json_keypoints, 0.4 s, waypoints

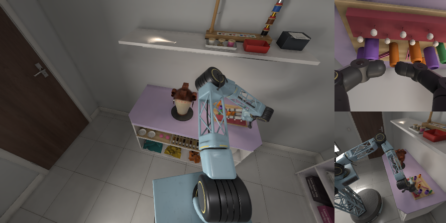R 611 -546 107, 60 -14 -79, 30 95 6, 13, tips 0 -19 157, 30 125 157, 0 17 160, -30 124 157. Base. Camera 18 190 938, 66 -10 -74, -15 -99 0
{"arm": {"points": [538.4, -528.9, 201.4, 605.7, -561.4, 106.0, 615.6, -529.8, 108.0], "thumb": [0.0, -19.3, 157.5], "index": [30.3, 124.8, 156.6], "middle": [0.0, 17.2, 159.8], "ring": [-30.3, 124.4, 157.0]}, "base": [0.0, 0.0, 0.000]}

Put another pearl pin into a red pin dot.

{"arm": {"points": [539.1, -554.8, 185.5, 594.8, -583.3, 81.8, 602.0, -551.2, 82.1], "thumb": [0.0, -19.4, 157.6], "index": [30.3, 124.7, 157.0], "middle": [0.0, 16.4, 159.8], "ring": [-30.3, 124.2, 157.1]}}
